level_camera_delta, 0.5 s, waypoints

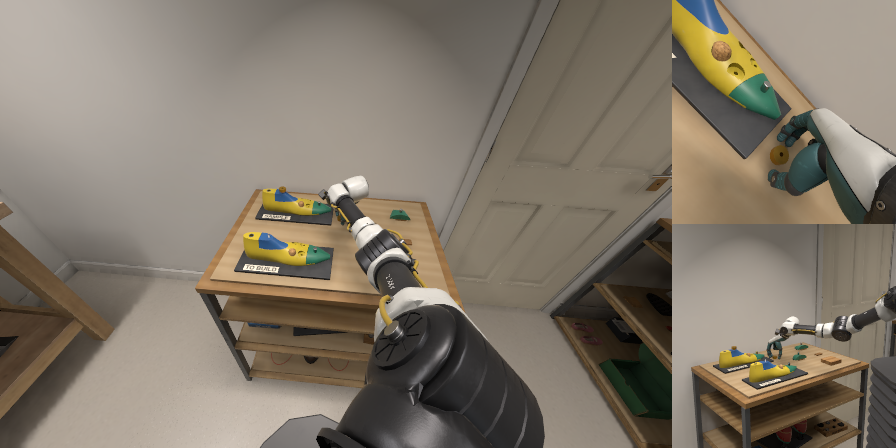R 45 606 764, 0 100 0, -18 0 98, 42, tips 15 18 124, 24 75 126, 6 75 126, -10 40 66, -21 39 60. Base. Head -56 38. Camera 1435, 3 64 77, 100 -4 0

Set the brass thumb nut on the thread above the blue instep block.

R500500500500500500482t500508500i500487500m500490500r500500500l501500500
